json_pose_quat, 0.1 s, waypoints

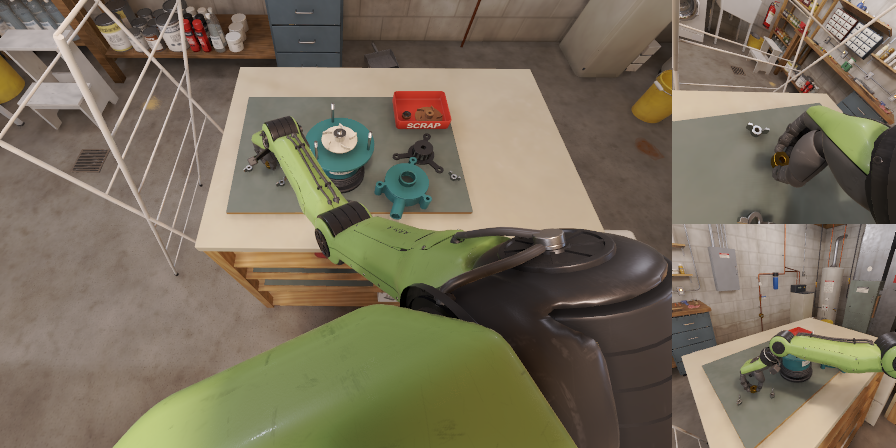R 681 -63 33, 3 1 -100, 98 21 3, 19, tips 14 27 124, 24 59 126, 6 62 125, -10 42 57. Base. Head -24 63. Camera 108 -26 694, 41 -18 -89, -40 -92 0
{"arm": {"position": [0.681, -0.063, 0.033], "rotation": [0.009, 0.629, 0.777, 0.012], "gripper": 0.019, "thumb": [0.014, 0.027, 0.124], "index": [0.024, 0.059, 0.126], "middle": [0.006, 0.062, 0.125], "ring": [-0.010, 0.042, 0.057]}, "base": [0.000, 0.000, 0.000], "head": [-0.414, 1.101]}

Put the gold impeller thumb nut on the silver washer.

{"arm": {"position": [0.681, -0.063, 0.069], "rotation": [0.010, 0.631, 0.776, 0.015], "gripper": 0.004, "thumb": [0.017, 0.049, 0.117], "index": [0.022, 0.048, 0.122], "middle": [0.006, 0.053, 0.121], "ring": [-0.010, 0.042, 0.055]}, "head": [-0.405, 1.097]}
